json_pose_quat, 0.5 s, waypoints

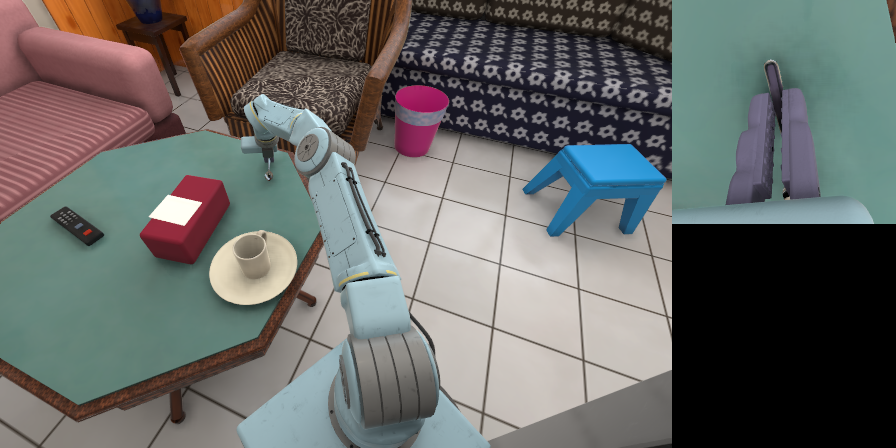R 791 -220 496, 25 -9 -97, -50 -86 -5, 6. Base. Camera 1 137 1161, 51 -40 -76, -62 -78 0
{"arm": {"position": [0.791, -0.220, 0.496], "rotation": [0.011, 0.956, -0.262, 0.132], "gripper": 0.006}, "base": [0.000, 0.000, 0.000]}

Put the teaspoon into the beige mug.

{"arm": {"position": [0.768, -0.205, 0.550], "rotation": [0.019, 0.950, -0.274, 0.147], "gripper": 0.000}}
